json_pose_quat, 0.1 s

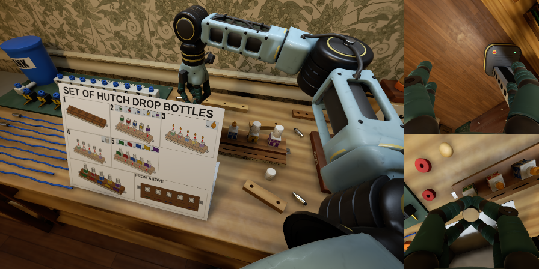R 541 -259 155, 0 0 -100, -93 -36 0, 0, tips 19 -5 131, 19 7 131, -19 5 130, -19 -8 130. L 329 403 242, 0 0 -100, 0 -100 0, 112, tips 19 66 131, 19 -66 131, -19 -66 131, -19 66 131. Base. Head -30 48. Camera 122 -40 518, 58 -34 -74, -51 -86 0
{"right": {"position": [0.541, -0.259, 0.155], "rotation": [0.000, 0.826, -0.564, -0.001], "gripper": 0.000, "thumb": [0.019, -0.005, 0.131], "index": [0.019, 0.007, 0.131], "middle": [-0.019, 0.005, 0.130], "ring": [-0.019, -0.008, 0.130]}, "left": {"position": [0.329, 0.403, 0.242], "rotation": [0.001, 1.000, 0.000, -0.001], "gripper": 0.112, "thumb": [0.019, 0.066, 0.131], "index": [0.019, -0.066, 0.131], "middle": [-0.019, -0.066, 0.131], "ring": [-0.019, 0.066, 0.131]}, "base": [0.000, 0.000, 0.000], "head": [-0.531, 0.830]}

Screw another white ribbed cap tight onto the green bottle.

{"right": {"position": [0.540, -0.259, 0.152], "rotation": [-0.001, 0.825, -0.565, 0.000], "thumb": [0.019, 0.000, 0.129], "index": [0.019, -0.002, 0.128], "middle": [-0.019, -0.001, 0.128], "ring": [-0.019, -0.003, 0.128]}}
